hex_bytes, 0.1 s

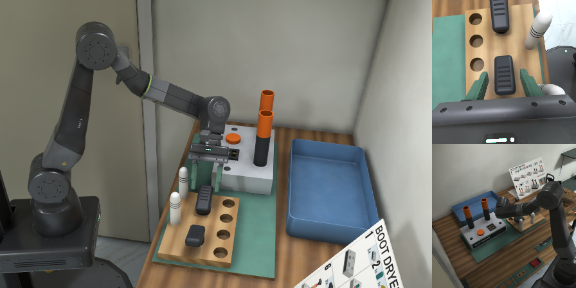R 6 769 941, -8 83 -56, -99 0 14, 57. Base. Camera 1673, 3 55 83, 100 -5 0

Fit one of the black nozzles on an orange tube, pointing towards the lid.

7DB7FF8578008008007B0800800800
